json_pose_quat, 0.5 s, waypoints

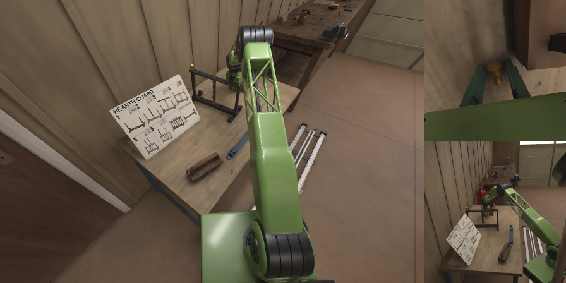R 1121 -40 744, 14 -10 -98, -57 -82 0, 39. Base. Camera 16 190 1488, 62 -4 -78, -6 -100 0
{"arm": {"position": [1.121, -0.040, 0.744], "rotation": [0.027, 0.950, -0.300, 0.084], "gripper": 0.039}, "base": [0.000, 0.000, 0.000]}

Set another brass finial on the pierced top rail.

{"arm": {"gripper": 0.000}}
